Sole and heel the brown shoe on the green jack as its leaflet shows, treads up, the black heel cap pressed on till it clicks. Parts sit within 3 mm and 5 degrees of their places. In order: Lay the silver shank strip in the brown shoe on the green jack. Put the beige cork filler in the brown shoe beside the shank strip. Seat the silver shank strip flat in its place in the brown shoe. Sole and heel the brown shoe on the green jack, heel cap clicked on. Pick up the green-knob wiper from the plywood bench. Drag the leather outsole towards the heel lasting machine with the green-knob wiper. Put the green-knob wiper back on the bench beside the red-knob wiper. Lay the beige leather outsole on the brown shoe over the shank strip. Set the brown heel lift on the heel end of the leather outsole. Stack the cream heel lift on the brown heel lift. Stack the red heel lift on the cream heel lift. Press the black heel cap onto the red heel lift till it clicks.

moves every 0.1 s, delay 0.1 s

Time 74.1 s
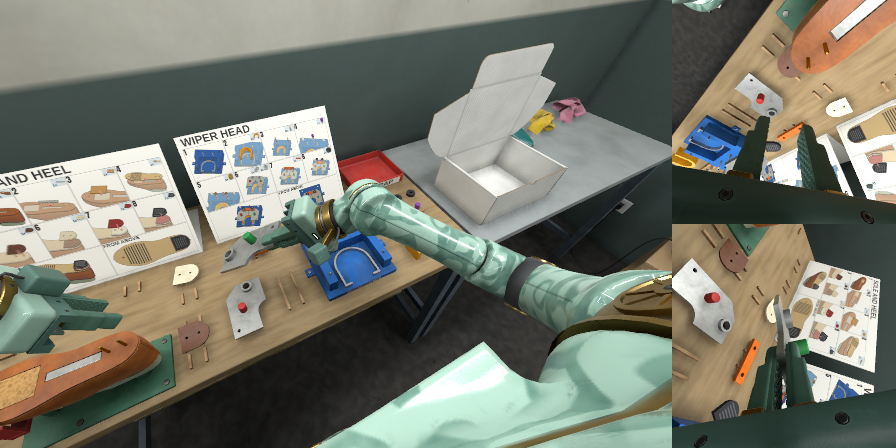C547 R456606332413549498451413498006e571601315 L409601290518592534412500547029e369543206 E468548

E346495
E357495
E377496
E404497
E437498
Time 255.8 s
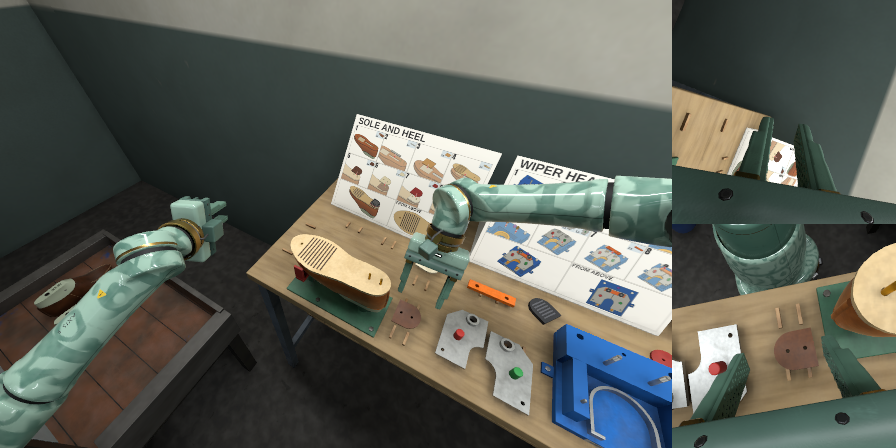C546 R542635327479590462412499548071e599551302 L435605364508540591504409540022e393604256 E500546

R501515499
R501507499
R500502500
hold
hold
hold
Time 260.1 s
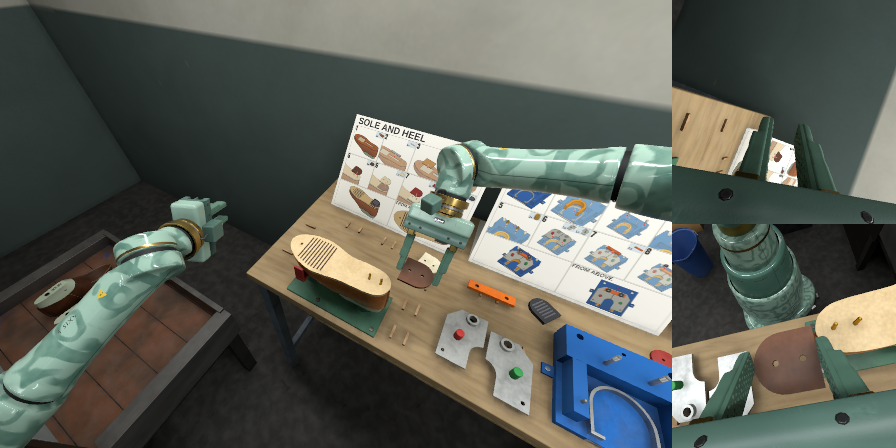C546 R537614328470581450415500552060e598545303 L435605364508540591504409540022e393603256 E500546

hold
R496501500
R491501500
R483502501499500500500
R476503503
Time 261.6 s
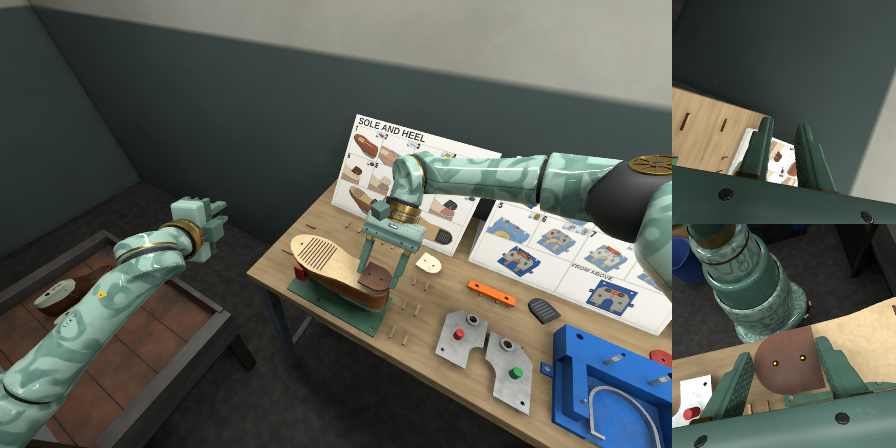C546 R518621330470580448414501552060e582551309 L435605364508540591504409540022e393604256 E500546

R500507500
R500504500
hold
hold
R501501499
R501502499
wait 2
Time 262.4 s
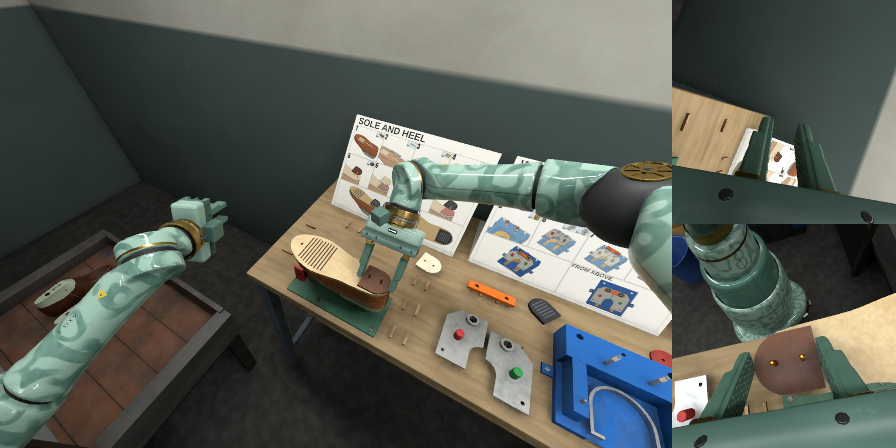C546 R518623330469580448414501552060e581553309 L435605364508540591504408540022e393603256 E500546

R500502499500500500512
hold
hold
R499502500
R499500500
R500498500
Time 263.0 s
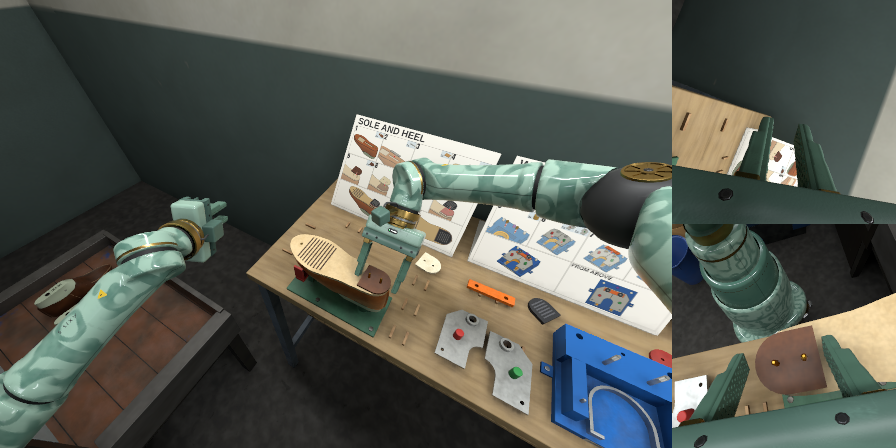C546 R518623330469579448414501552071e581553310 L435605364508540591504408540022e393604256 E500546

R501494501500502499500
R503489503501505499500
R507488506502509499500
R513492511502515499500
R517497516502521498500
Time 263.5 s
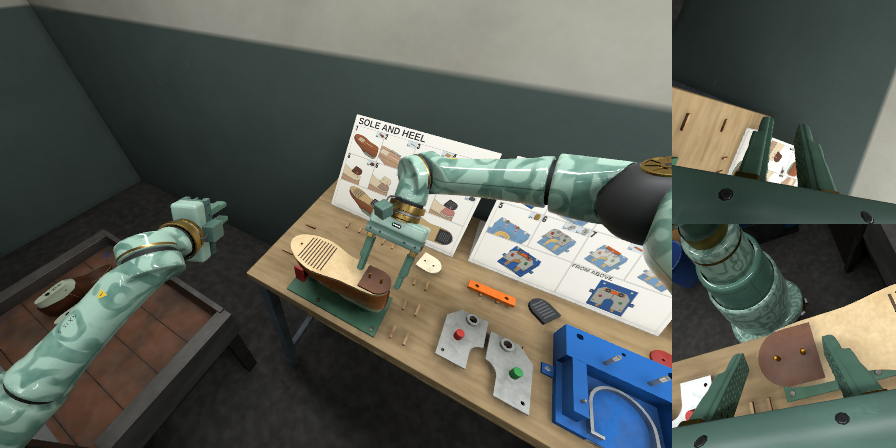C546 R519620331467580450417501556072e585551308 L435605364508540591504408540022e393603256 E500546

R521504518503526497500
R523509520503528496500
R524511521503529495500
R524512521502529495500
R525513521502528495500
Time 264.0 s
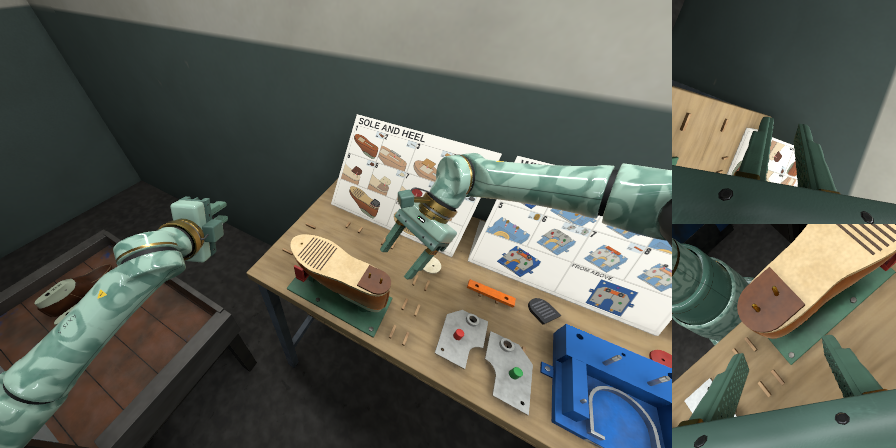C546 R531622342454585476456502590072e599551302 L435605364508540591504408540022e393603256 E500546

R526514521502529495500
R526514520501529495500e512499492
R526515520500529495500
R526516520500529494500
R527517520500529494500
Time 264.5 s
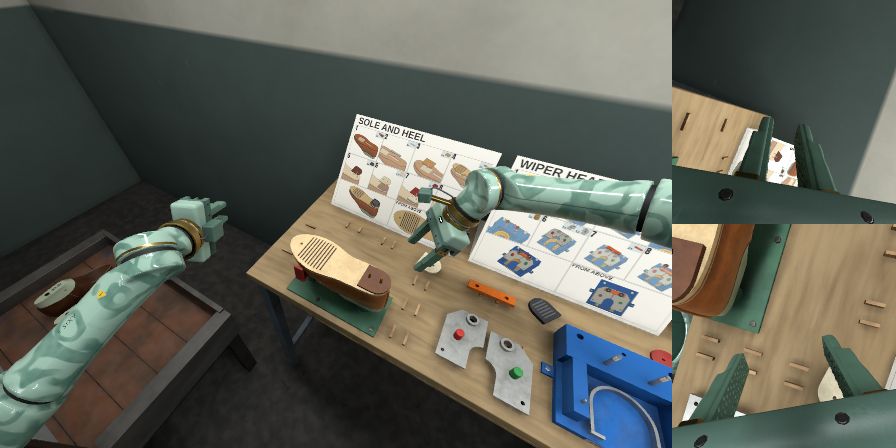C546 R545630354456590503509502600072e607552297 L435605364508540591504409540022e393603256 E500546

R528518520499529495500
R526518518498527495500
R521516515499523496500
R516512511499518497500
R511508507499511498500
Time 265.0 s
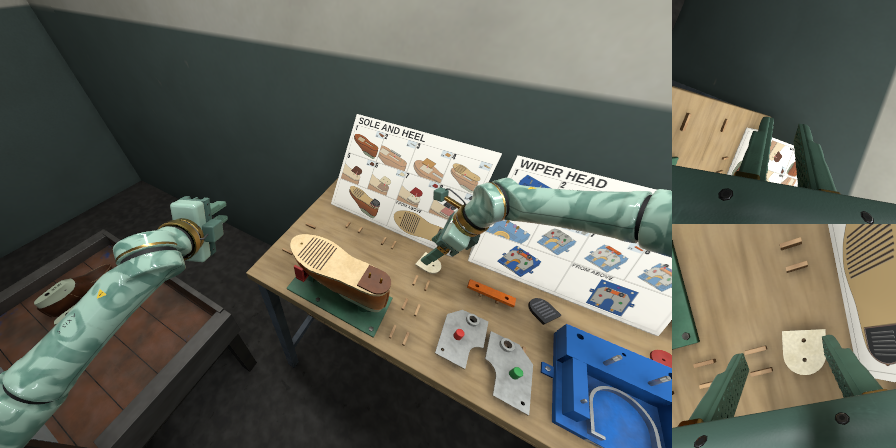C546 R559640364470593520558501582072e606555296 L435605364508540591504409540022e393603255 E500546

R507504504500506498500
hold
hold
R500500500500500500500
R500500500
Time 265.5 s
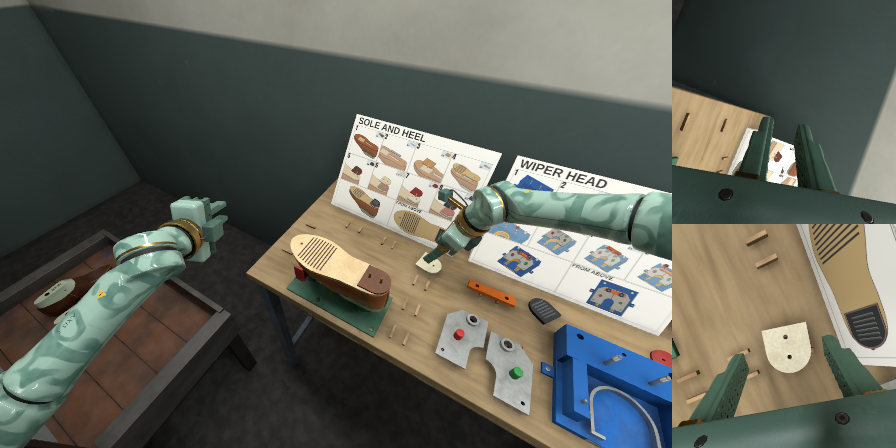C546 R562642366474594522567501575072e605555297 L435605364508540591504408540022e393603256 E500546

hold
hold
R500503499
R499507500
R499514500
R499519500500501499500
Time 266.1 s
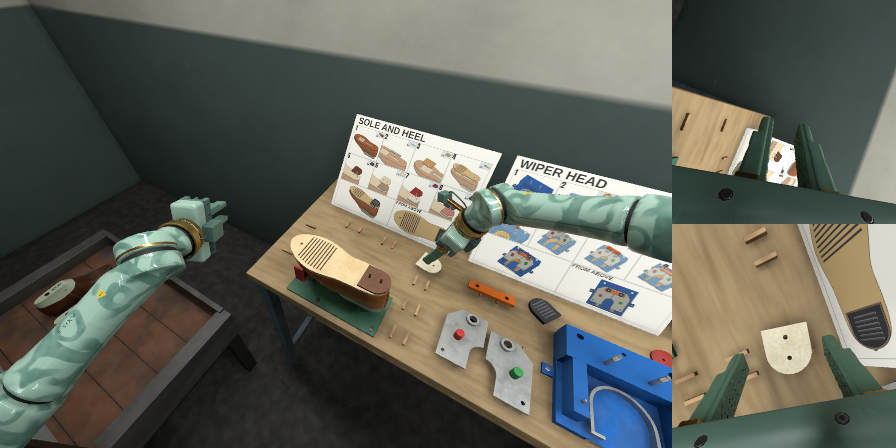C546 R562644367474594522567501575072e604557297 L435605364508540591504408540022e393603256 E500546

R499520500
R498518501
R498514501
R498510501501500500500
R499506501
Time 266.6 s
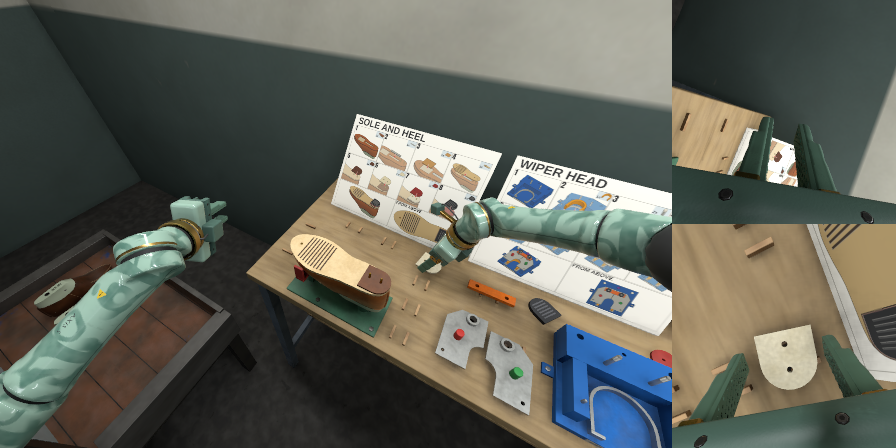C546 R561654367475594522567501574072e600563299 L435605364508540591504409540022e393603256 E500546

R499504500
hold
hold
R500499500
hold
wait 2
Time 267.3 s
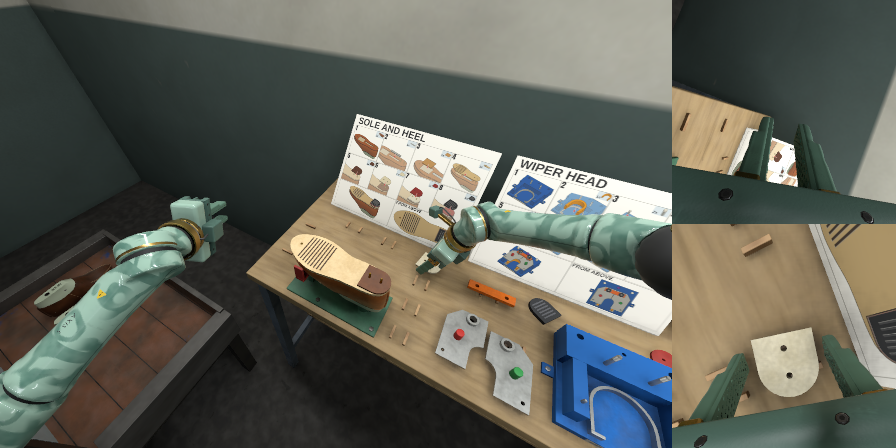C546 R561656367475594523567500574072e599565299 L435605364508540591504408540022e393603256 E500546

R500499500500500500460
R500499500500500500460
R500500500500500500460
R500500499500500500490
R500498499500500500490
R500496500500500500490
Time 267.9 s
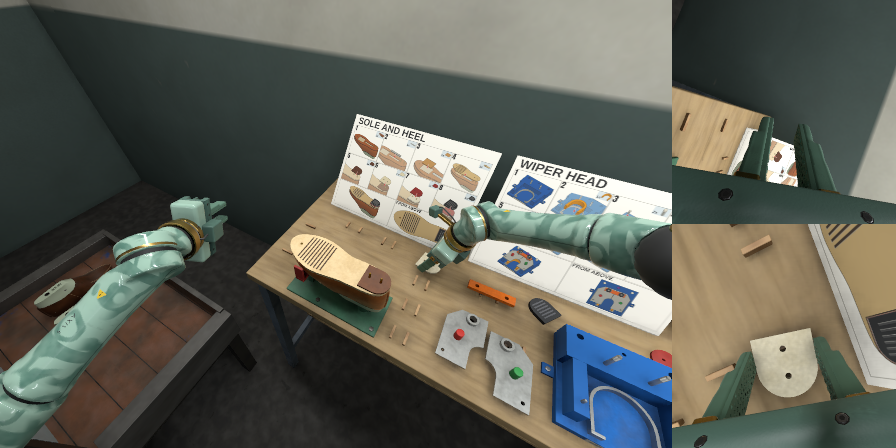C546 R561656368475594523567500574056e599565299 L435605364508540591504408540022e393603256 E500546

R499492499
R497486496
R494479491500499500500
R490472486500498500500
R484468481499497500500
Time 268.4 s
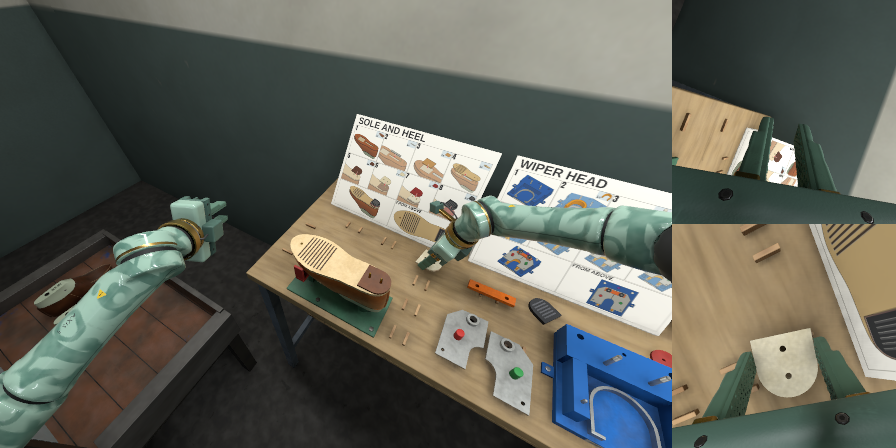C546 R560650366475594523567500574056e602560298 L435605364508540591504408540022e393603255 E500546

R480468476499496500500
R478468473500496500500e510473496
R476468471500496500500
R475468470499495500500
R475468470499495500500
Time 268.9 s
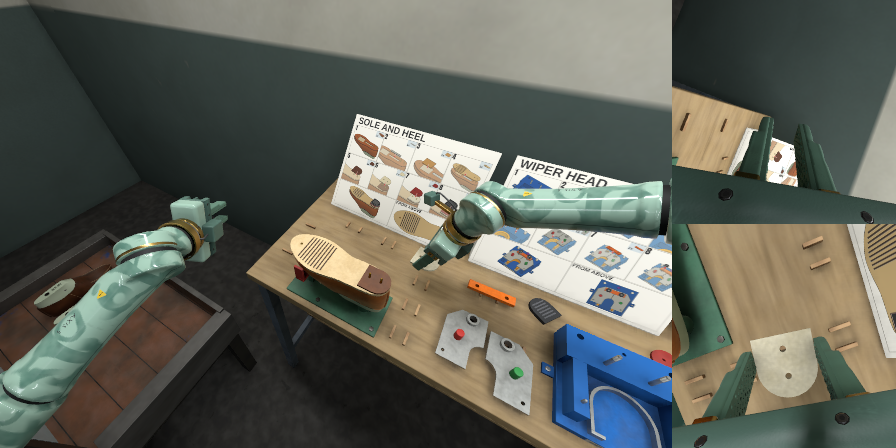C546 R549632353474594522562499579056e609546296 L435605364508540591504408540022e393603256 E500546

R475472470499495500500
R475475470500495500500
R477481473500495500500
R480488476499496500500
R486494482499497500500
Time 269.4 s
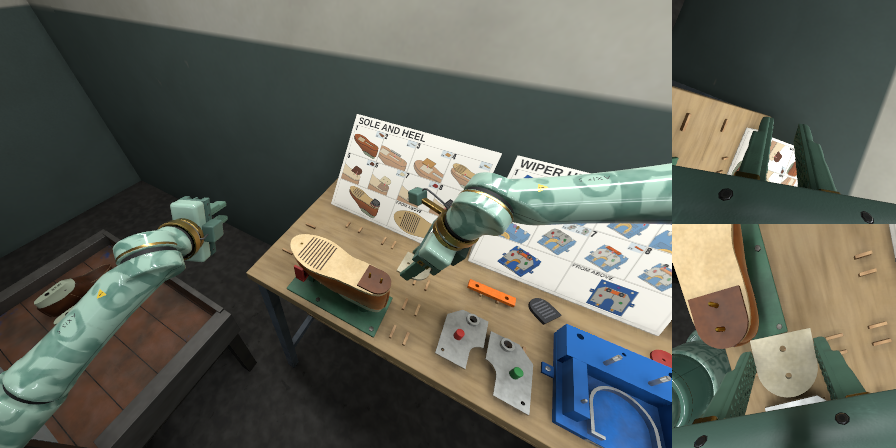C546 R536618336472594520554498584056e610537294 L435605364508540591504408540022e393603256 E500546

R491498489
R496500495
hold
hold
hold
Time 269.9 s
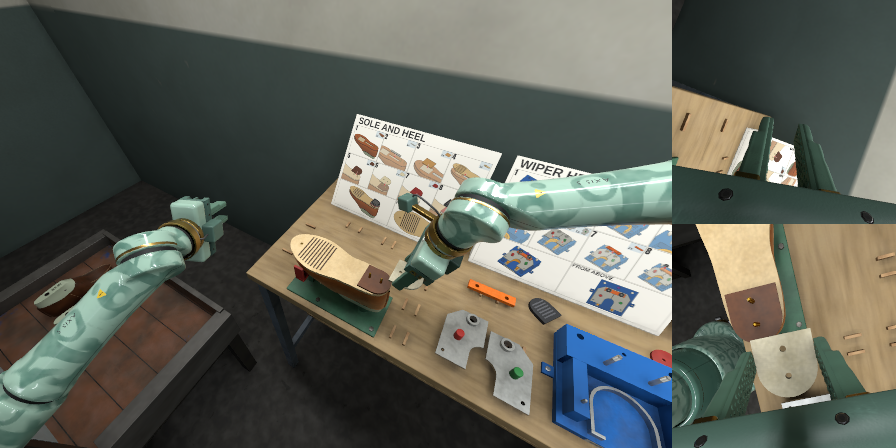C546 R532617331472594518552499585056e609537295 L435605364508540591504408540022e393603256 E500546

R496500500
R490500501
R482500502500499500500
R477500502
R475500503
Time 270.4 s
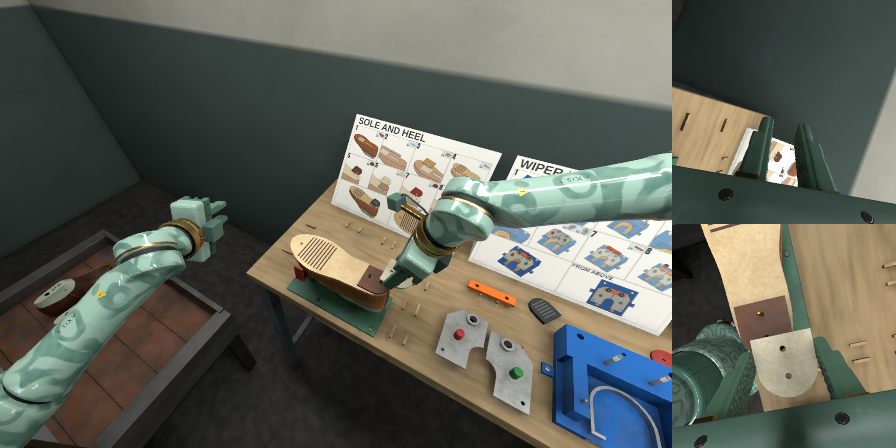C546 R526617332472594517552499586056e605537298 L435605364508540591504409540022e393603256 E500546

R477501503500500501500
R483502501
R491504501
R497506500e494501503
R499506500
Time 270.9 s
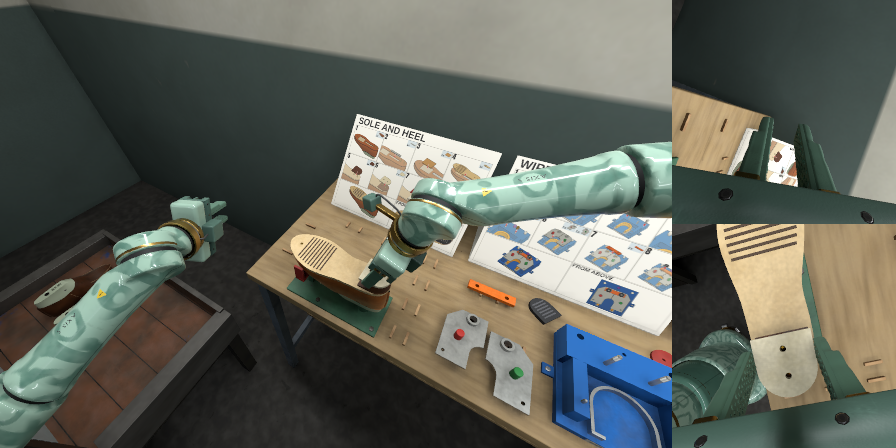C546 R517619333471594517552500586056e597539303 L435605364508540591504408540022e393603256 E500546

R500507500
R500508499
R500506499
R500504500
hold
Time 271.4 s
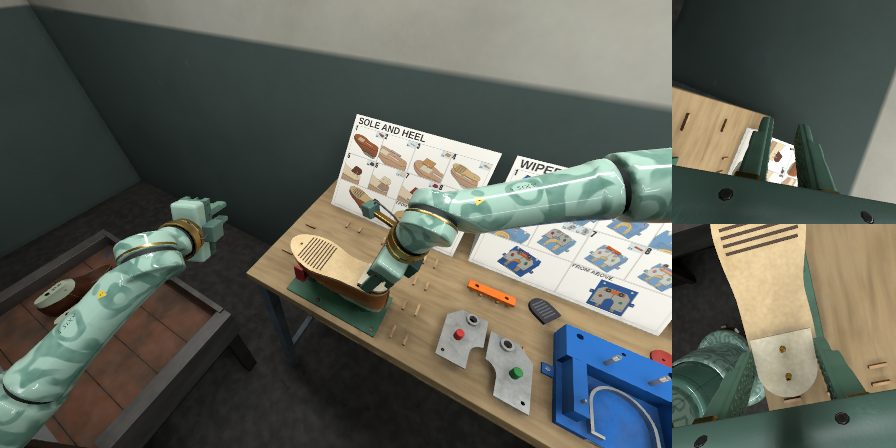C546 R517622333471594517552500586056e596541304 L435605364508540591504409540022e393603256 E500546

hold
hold
E492500
E468500
E439500
E418500
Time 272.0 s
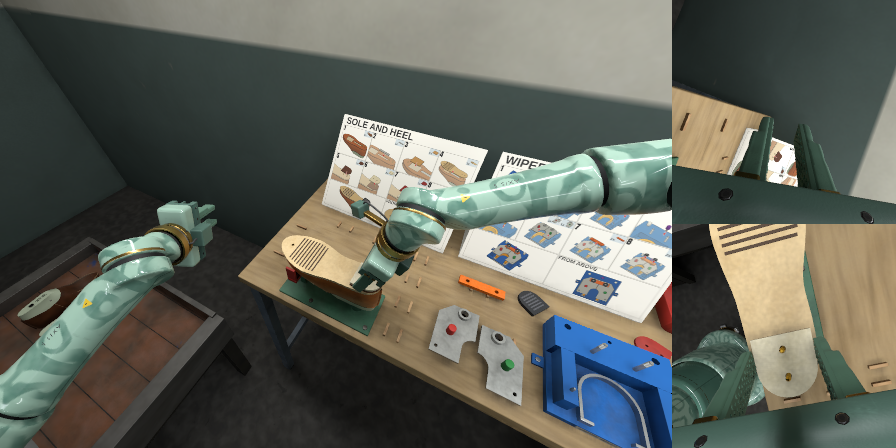C546 R513623334471594516548500588056e593541308 L430605361505540591502408540022e393603251 E498546

E418500
E440500
hold
hold
hold
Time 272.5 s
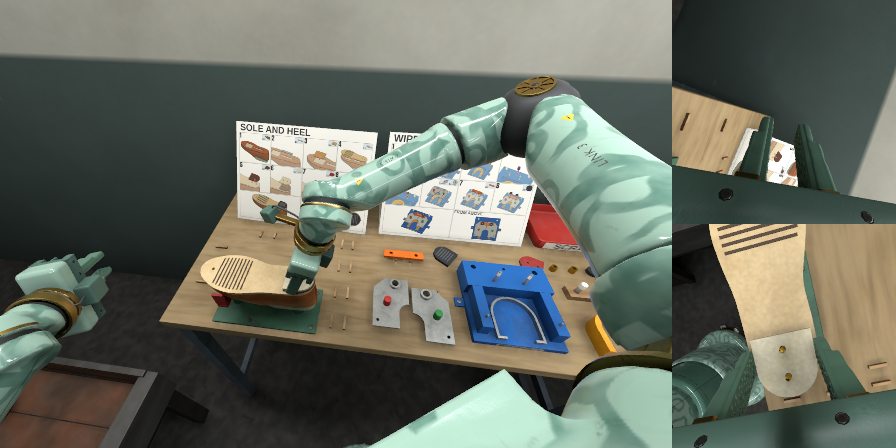C546 R476623332467594504513500599056e560541337 L389605328471540587487408538022e394603212 E476546

hold
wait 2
R500500500500499500512
hold
hold
R501500499
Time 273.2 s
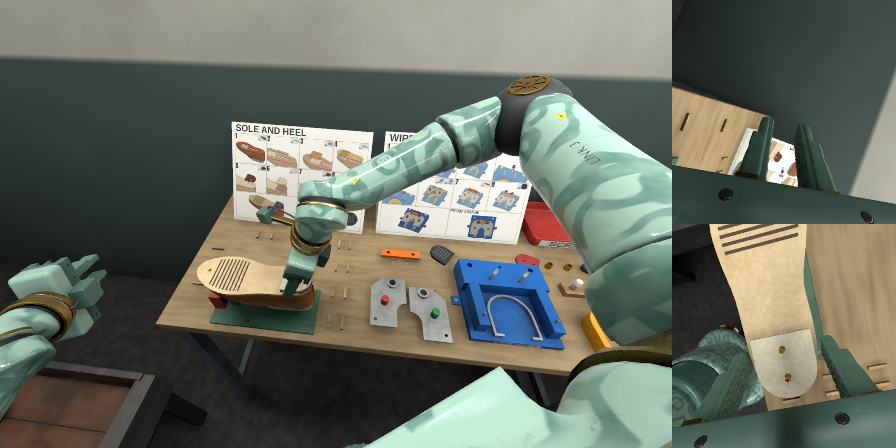C546 R475623332467594504511500599068e559541338 L388605327471540587487408538022e394603211 E476546

hold
R500498500
R500495500
R503491502500501500500
R508487506
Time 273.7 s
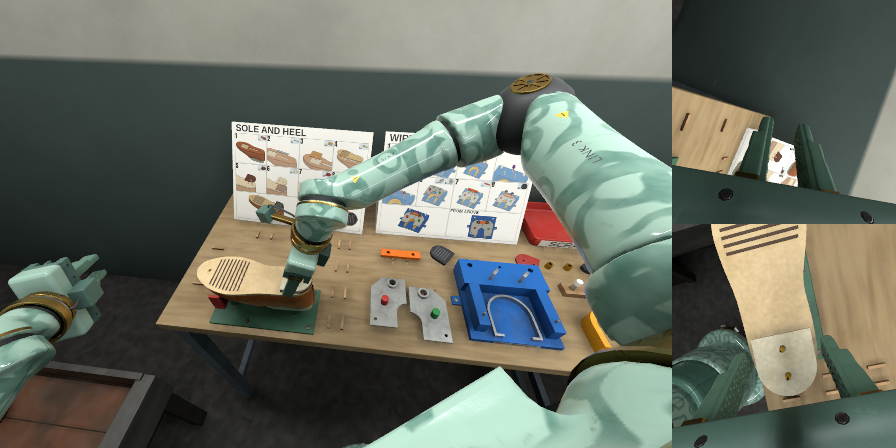C546 R475622332467594504512500599068e559540338 L388605327471540587487408538022e394603211 E476546

R517486512500501499500
R526489518500502499500
R534494523500503499500
R541499526499503498497
R544501528499503498500
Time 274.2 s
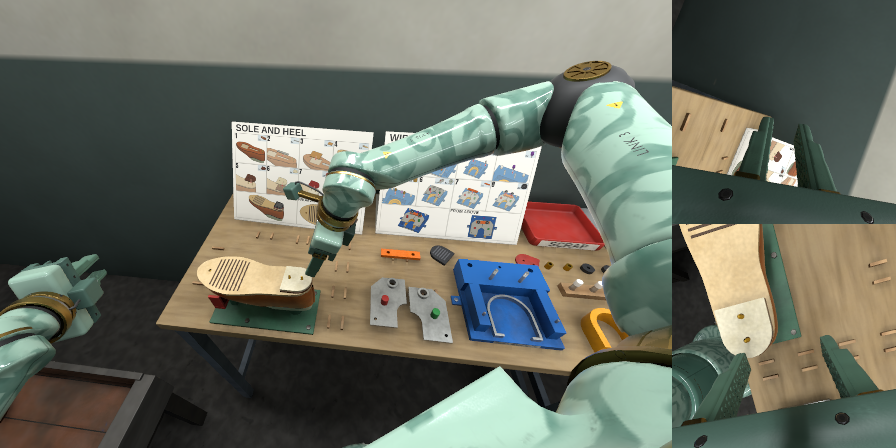C546 R489616341468595505515500599068e571537336 L388605327471540587487408538022e394603211 E476546

R546502528500504498500e533497488
R547503525500504497500
R546503523500504497500
R548504523499504498500
R549504522499504498500
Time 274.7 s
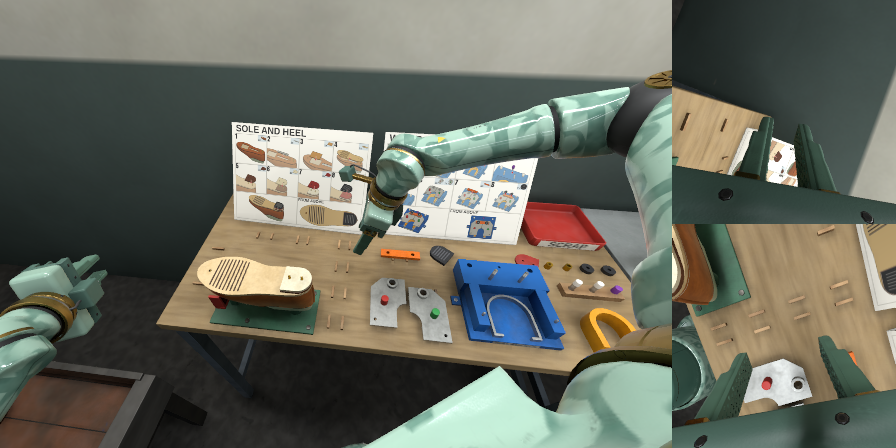C546 R514618356472596506522500597065e590537329 L388605327471540587487408538022e394604211 E476546

R550504519500504498500
R550505517500504497500
R550506516499504497500
R551506514499504498500
R552507512500503498500
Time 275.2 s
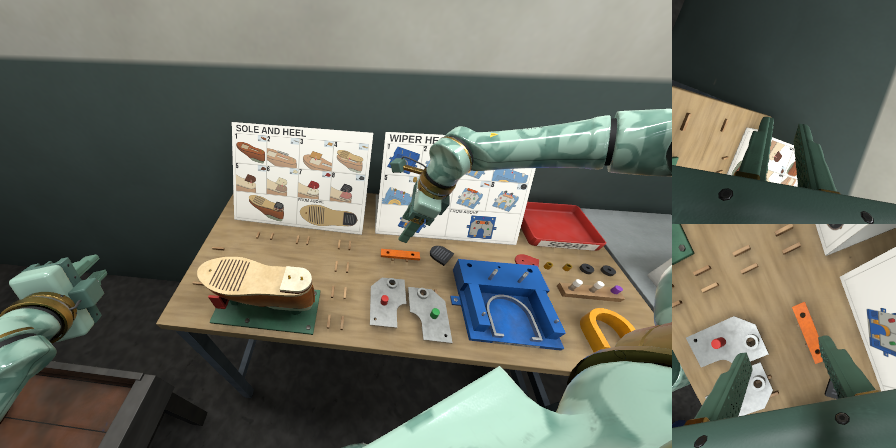C546 R542621367476597507530501595065e604540319 L388605327471540587487408538022e394603211 E476546

R551508510500503497500
R551509508499504497500
R552509507499504498500
R553509505500504498500
R553510503500504497500
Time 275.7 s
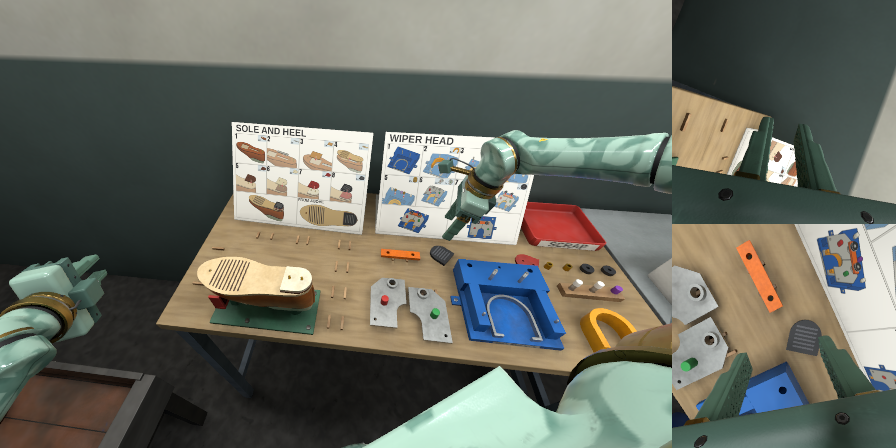C546 R571626372480598507536501593065e614543310 L388605327471540587487408538022e394603211 E476546

R552511501499504497500
R550511500499504498500
R552511498499504498500
R552512496499504498500
R551512495500503498500
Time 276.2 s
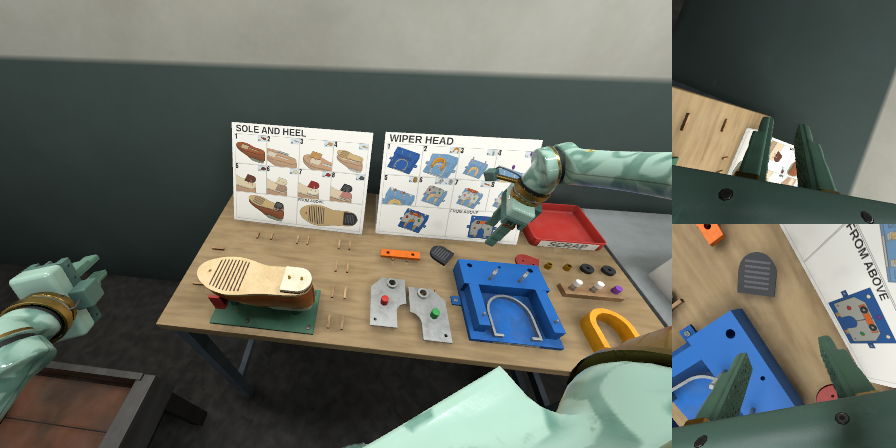C546 R600632372484599507543501590065e618546304 L388605327471540587487408538022e394603211 E476546

R550512494500503497500
R550513492499504497500
R550514490499504498500
R544513491500503498500
R537511492500502498500
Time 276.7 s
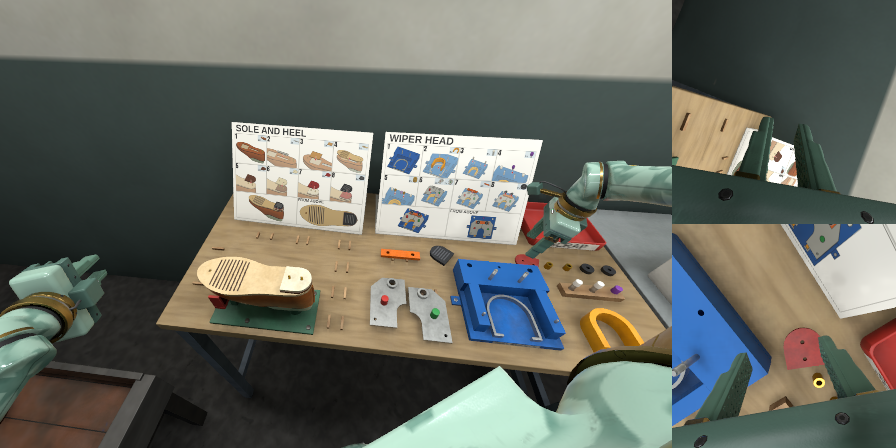C546 R627640368488599506549500587065e618548304 L388605327471540587487408538022e394603211 E476546

R526508494500502499500
R517506496
R509503498
R502501499500500499500
hold
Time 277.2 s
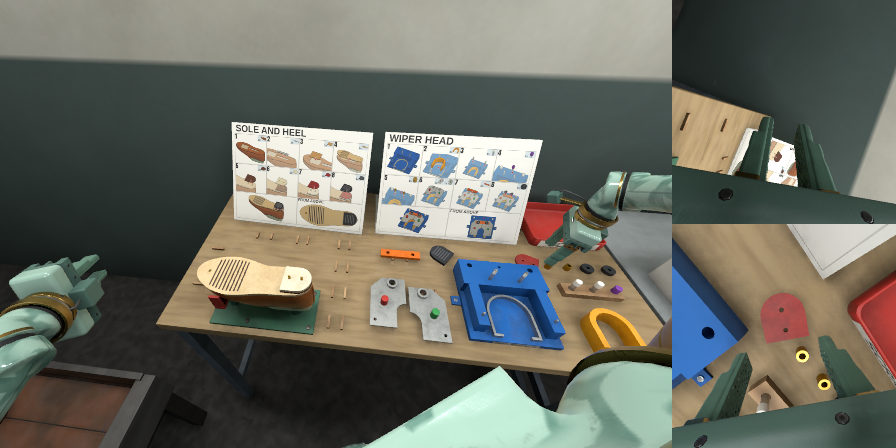C546 R638644366489599507551500586065e616552306 L388605327471540587487408538022e394604211 E476546

hold
hold
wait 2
R500500501
hold
hold
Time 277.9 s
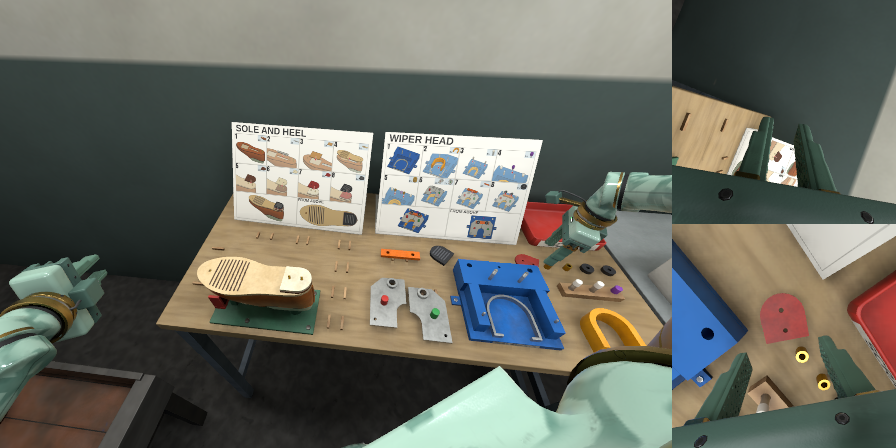C546 R638644366490599507551500586065e616552306 L388605327471540587487408538022e394604211 E476546

hold
R500503499
R500508499
R500515500500501500500
R501520501
